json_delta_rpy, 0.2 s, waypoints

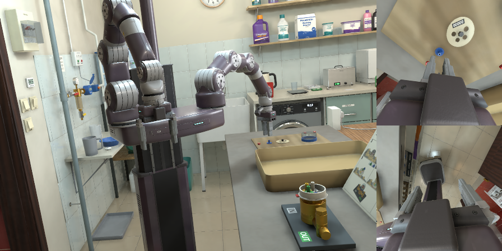R 309 -159 1133, 0 0 -100, 0 -100 0, 94. L -167 652 927, 1 1 -100, 98 18 1, 22. Base. Camera 1328 -542 1394, -88 43 -20, 45 89 -11

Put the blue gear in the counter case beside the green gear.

{"right": {"position": {"x": 0.1, "y": 0.0, "z": 0.0}}, "left": {"position": {"x": -0.7, "y": 1.9, "z": -9.6}}}
